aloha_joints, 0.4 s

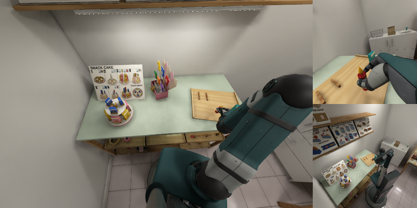R joints 20 36 140 -58 67, 544 -133 107, 75 32 -58, 39 -92 0, 10, tips 15 29 124, 15 65 125, 7 44 67. Torso joints 671. Base. Head 18 56. Camera 8 195 771, 53 17 -83, 31 -95 0
[0.341, 0.631, 2.439, -1.019, 1.170, 0.10, 0.015, 0.029, 0.124, 0.015, 0.065, 0.125, 0.007, 0.044, 0.067, 0.671, 0.000, 0.000, 0.000, 0.315, 0.974]

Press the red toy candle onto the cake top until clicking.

[0.213, 0.349, 2.489, -0.787, 1.169, 0.00, 0.016, 0.041, 0.120, 0.017, 0.053, 0.122, 0.007, 0.044, 0.063, 0.671, 0.000, 0.000, 0.000, 0.314, 0.973]
